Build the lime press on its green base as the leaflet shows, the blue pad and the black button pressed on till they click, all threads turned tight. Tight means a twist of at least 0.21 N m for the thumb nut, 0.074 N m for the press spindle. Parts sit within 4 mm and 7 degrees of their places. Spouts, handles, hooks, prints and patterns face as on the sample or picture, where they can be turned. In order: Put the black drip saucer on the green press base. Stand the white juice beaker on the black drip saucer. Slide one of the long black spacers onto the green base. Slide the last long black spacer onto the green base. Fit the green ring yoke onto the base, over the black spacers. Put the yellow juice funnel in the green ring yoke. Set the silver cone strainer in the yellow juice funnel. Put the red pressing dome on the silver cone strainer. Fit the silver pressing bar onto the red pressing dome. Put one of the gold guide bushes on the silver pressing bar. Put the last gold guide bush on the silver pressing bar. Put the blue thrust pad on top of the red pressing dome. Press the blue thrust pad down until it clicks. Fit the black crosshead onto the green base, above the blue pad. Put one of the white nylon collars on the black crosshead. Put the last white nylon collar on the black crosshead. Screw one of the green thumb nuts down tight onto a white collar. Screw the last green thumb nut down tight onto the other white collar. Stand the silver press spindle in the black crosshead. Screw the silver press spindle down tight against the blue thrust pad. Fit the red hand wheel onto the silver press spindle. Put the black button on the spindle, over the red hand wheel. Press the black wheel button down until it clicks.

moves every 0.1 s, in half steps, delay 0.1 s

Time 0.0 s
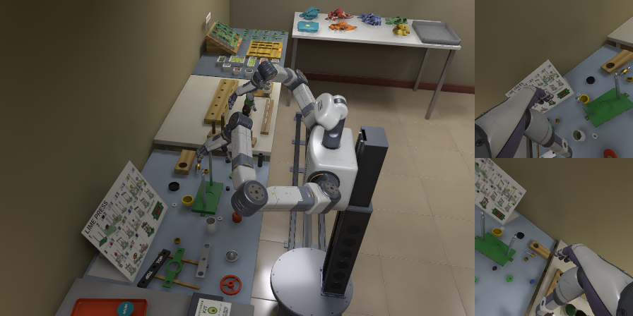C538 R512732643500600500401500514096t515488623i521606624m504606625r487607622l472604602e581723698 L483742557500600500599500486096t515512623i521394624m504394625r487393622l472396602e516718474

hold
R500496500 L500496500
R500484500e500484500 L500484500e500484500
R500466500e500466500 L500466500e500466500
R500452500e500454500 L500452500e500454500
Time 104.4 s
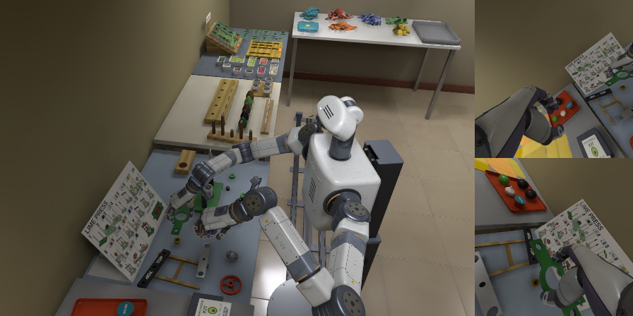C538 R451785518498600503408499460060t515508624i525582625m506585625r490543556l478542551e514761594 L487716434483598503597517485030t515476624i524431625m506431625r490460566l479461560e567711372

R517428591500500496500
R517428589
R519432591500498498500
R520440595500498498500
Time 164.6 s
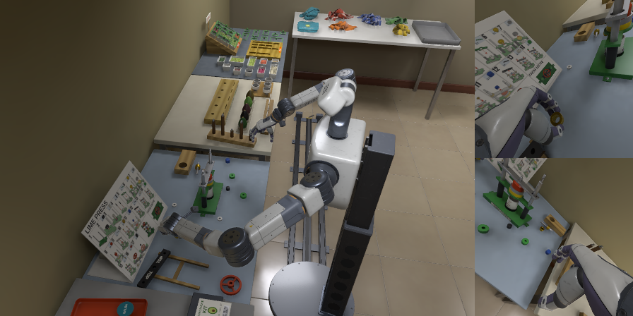C538 R539786654500600505400500505081t515499624i524595625m506595625r490540566l479539559e639710675 L442816520517597515567500425022t515475624i524439625m506439625r490458557l478459551e506741443

L515402526t501484496i499508498m499508497
L525412543i499507498r500499499
L533426561498500500500e487464508
L539436573e482464518
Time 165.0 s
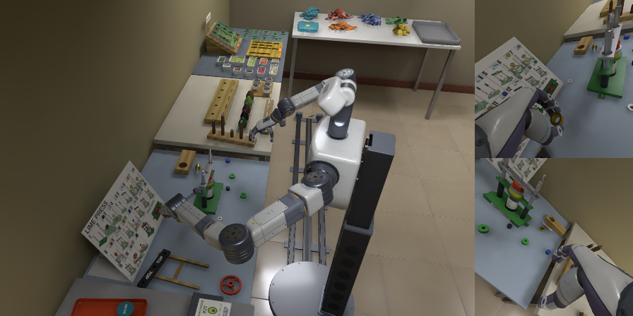C538 R539786654500600505400500505081t515499624i524595625m506595625r490540566l479539559e639710675 L446795527517597515567500425021t515475624i524439625m506439625r490458556l478458551e506733440

L540440580
L539440577
L535436575
L535434575
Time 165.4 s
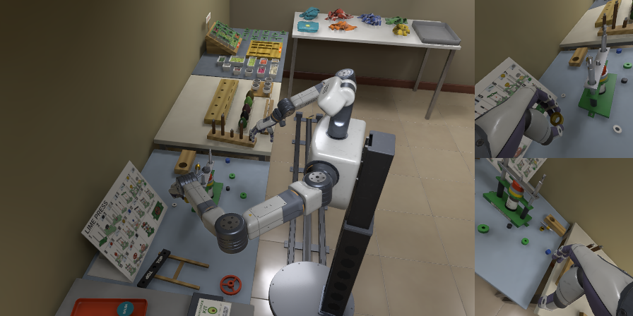C538 R539786654500600505400500505081t515499624i524595625m506595625r490540566l479539559e639710675 L453783541517598514567499425021t515475624i524439625m506439625r490457556l478458551e502727444

L533432575
L533432575
L533436575e473468553
L537446577e477466558
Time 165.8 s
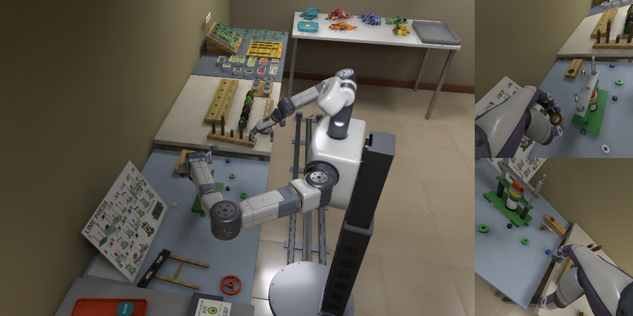C538 R539786654500600505400500505081t515499624i524595625m506595625r490540566l479539559e639710675 L462767559517598514567499426021t515475624i524439625m506439625r490457556l478458551e497722453

L534468567
L530490552502500498500
L516498530
hold
